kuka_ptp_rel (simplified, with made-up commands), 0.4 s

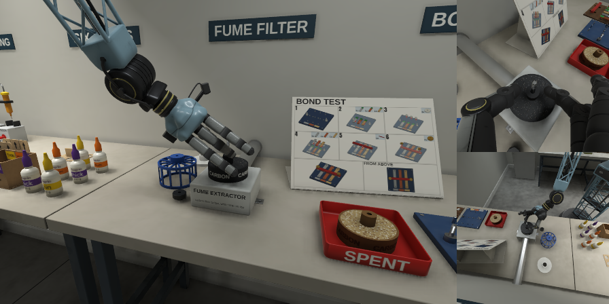R joints 19 56 26 100 29 -28 45, 940 1 146, 76 -3 -65, -3 -100 2, 42, tips 0 -34 176, 30 109 169, 0 31 178, -30 110 168. Torso joints 589. Camera 720 -564 334, 36 88 -31, 93 -38 0

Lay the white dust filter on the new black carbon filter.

PTP_REL {A1 -2.01, A2 -4.25, A3 1.03, A4 5.41, A5 1.86, A6 -0.67, A7 -0.08}
GRIP(60.8)
SET_thumb({thumb_x 0.0, thumb_y -4.0, thumb_z 0.1})
SET_index({index_x 0.0, index_y 9.6, index_z -7.4})
SET_middle({middle_x 0.0, middle_y 5.2, middle_z 0.4})
SET_ring({ring_x 0.0, ring_y 7.0, ring_z -5.9})
